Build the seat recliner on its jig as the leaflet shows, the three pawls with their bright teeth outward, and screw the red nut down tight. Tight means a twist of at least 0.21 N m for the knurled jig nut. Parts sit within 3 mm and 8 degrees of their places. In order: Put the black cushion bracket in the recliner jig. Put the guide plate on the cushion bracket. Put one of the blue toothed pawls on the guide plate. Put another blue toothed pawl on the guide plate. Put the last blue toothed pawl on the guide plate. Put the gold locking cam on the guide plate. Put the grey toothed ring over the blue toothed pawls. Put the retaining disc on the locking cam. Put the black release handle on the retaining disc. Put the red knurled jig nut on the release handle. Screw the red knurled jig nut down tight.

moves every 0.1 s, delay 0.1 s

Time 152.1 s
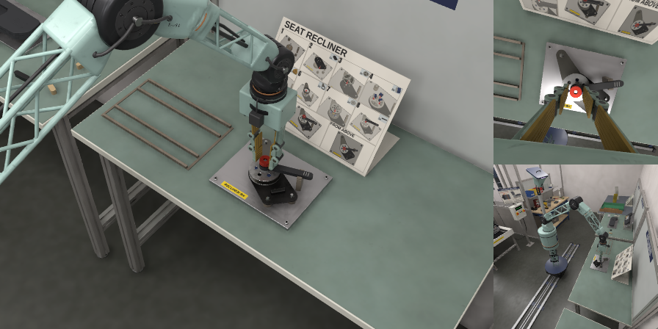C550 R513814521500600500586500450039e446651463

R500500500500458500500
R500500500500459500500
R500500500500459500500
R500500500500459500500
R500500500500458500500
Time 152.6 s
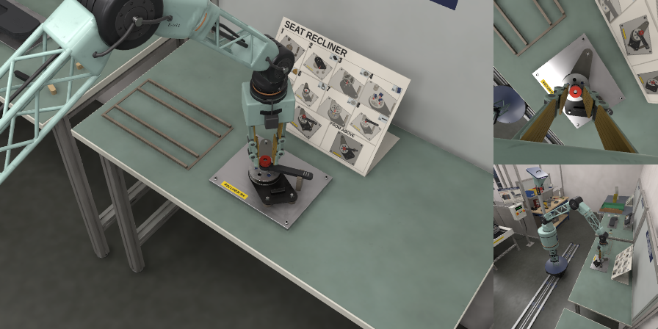C550 R513814521500600500597500523039e446651463

R500500500500458500500
R500500500500459500500
R500500500500459500500
R500500500500458500500
R500500500500458500500
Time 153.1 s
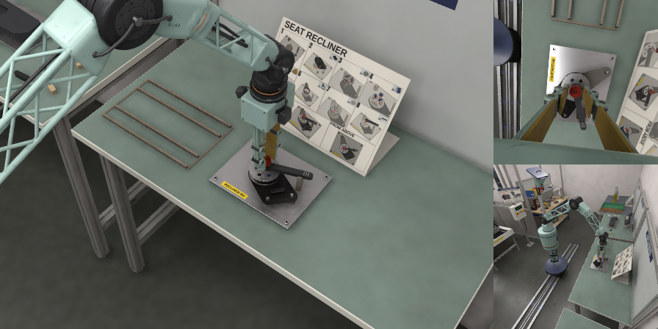C550 R513814521500600500553500584039e446651463

R500500500500459500500
R500500500500459500500
R500500500500459500500
R500500500500459500500
R500500500500459500500
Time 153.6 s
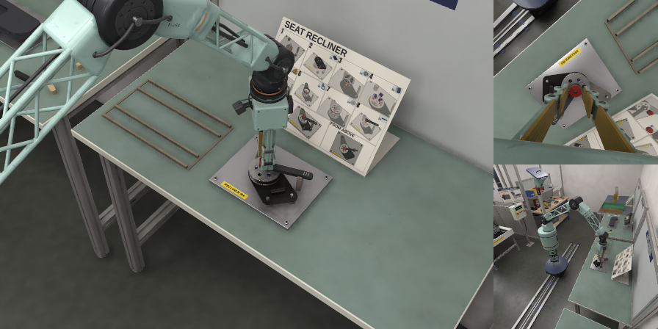C550 R513814521500600500479500598039e446651463

R500500500500458500500
R500499500500458500500
R500499500500459500500
R500500500500459500500
R500501500500459500500
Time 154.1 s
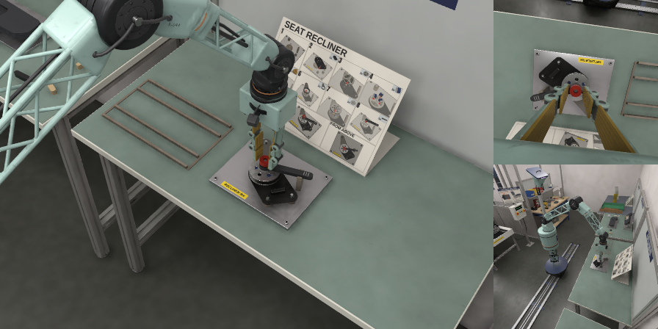C550 R513814521500600500417500556039e446651463

R500501500500459500500
R500500500500458500500
R500499500500458500500
R500500500500459500500
R500500500500459500500
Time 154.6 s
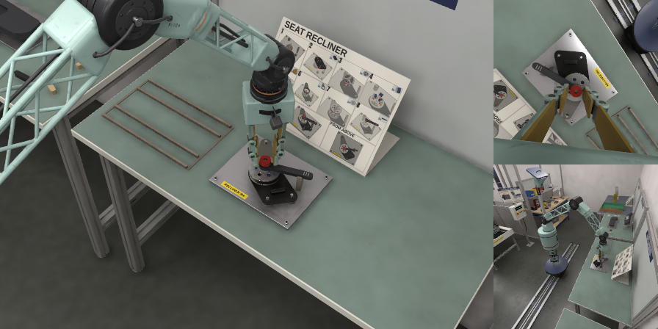C550 R513814521500600500402500482039e446652463

R500500500500459500500
R500500500500459500500
R500500500500459500500
R500500500500459500500
R500500500500458500500
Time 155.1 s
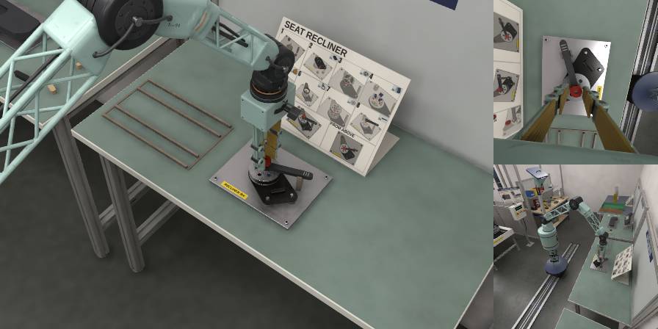C550 R513814521500600500441500419039e446652463

R500500500500458500500
R500500500500459500500
R500500500500459500500
R500499500500459500480
R500500500500471500500
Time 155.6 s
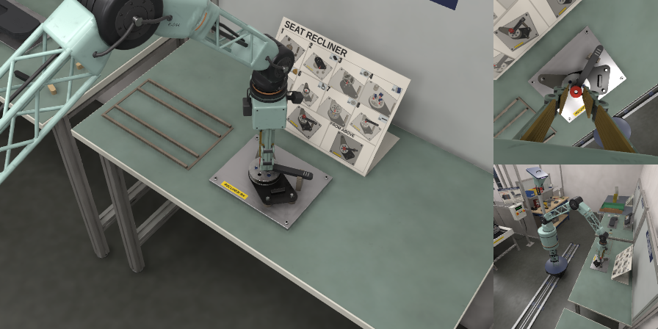C550 R513814521500600500515500401039e446652463

R500500500500487500500
hold
hold
hold
R500500500501518500500
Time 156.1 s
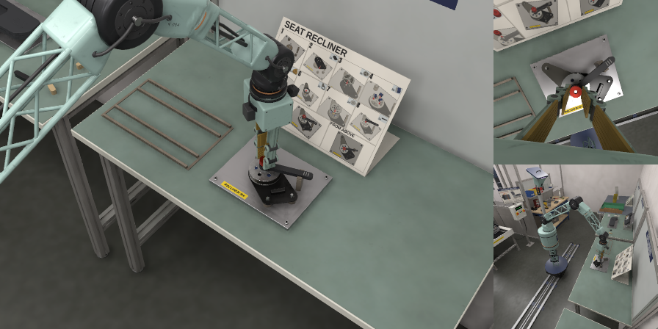C550 R513814521500600499540499409031e446651463

R500500500501535500500
R500500500500542500500
R500500500500541501500
R500500501501541500500
R500500501500542500500
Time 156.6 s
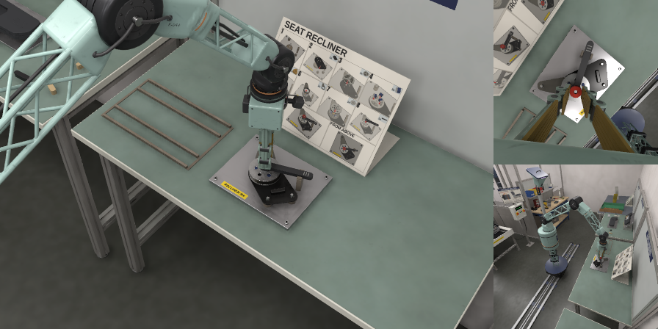C550 R513814521500600500479500402031e446651463

R500500501500542500500
R500500501501541500500
R500500501501541500500
R500500501500541500500
R500500501500541500500
